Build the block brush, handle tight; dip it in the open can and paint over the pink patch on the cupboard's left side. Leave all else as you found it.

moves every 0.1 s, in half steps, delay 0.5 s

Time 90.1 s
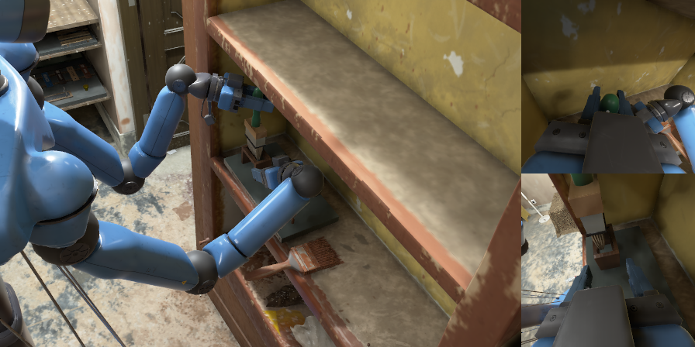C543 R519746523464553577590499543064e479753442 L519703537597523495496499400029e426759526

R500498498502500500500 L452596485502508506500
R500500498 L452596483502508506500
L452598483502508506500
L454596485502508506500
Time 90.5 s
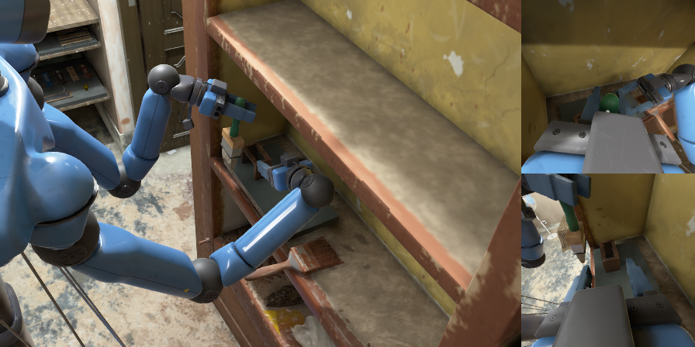C543 R521732515462539584591499541064e482752437 L507712532593536493495492400029e420763523

R498500500 L454598485502508504500
L456598485504508504500
L456598485504510504500
L456596485504510504500
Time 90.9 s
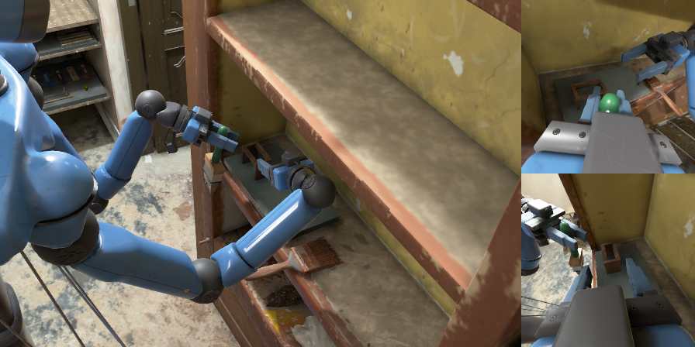C543 R521731515462538584591500541064e482752437 L496734529591540488490493401029e397773516

L456596487504508504500
L456596485504508504500
L456594485504508502500
L460584487504508502500
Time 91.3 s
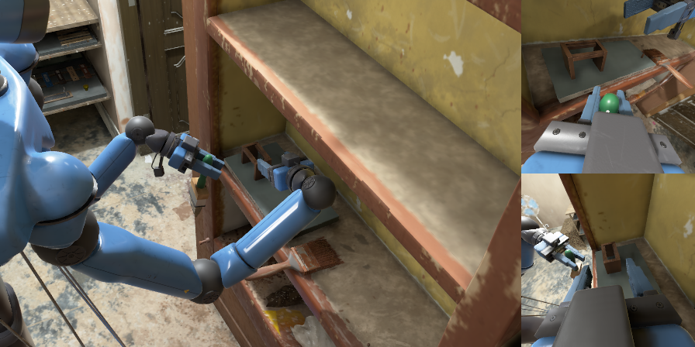C543 R521731514462538584591500541064e482752437 L487755526589543483484495401029e376775506

L466570491504508502500
L478548493
L486528496500502502500
L494512498
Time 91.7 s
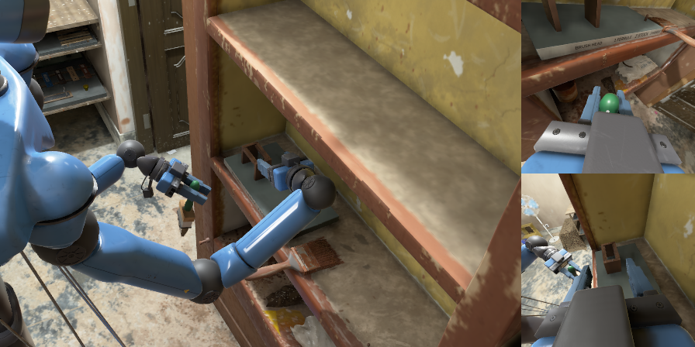C543 R521731514462538584591500541064e482752437 L477777523586545479477498403029e360773497

hold
L500500500
hold
hold
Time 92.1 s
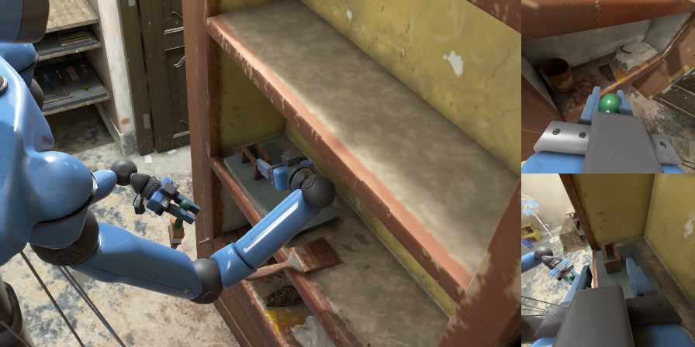C543 R521731514462538584591500541064e482752437 L470792520585546475472500404029e353771491

L502494500500494498500
L504492500500484496500
L506490498500474494500
L508488498498468490500
L508484500498466488500
